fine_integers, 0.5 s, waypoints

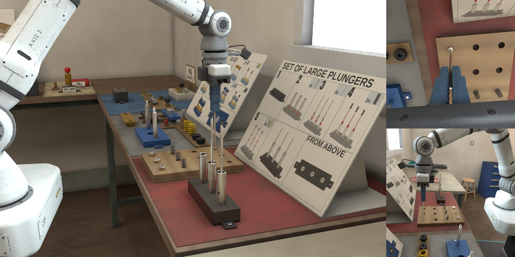R 584 254 138, 0 0 -100, 19 -98 0, 4. Camera 403 -899 392, 10 96 -26, 99 -11 -2
58367,25396,13783,31259,2962,-12,395

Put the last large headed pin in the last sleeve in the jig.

56448,17428,19955,31263,2960,-26,0
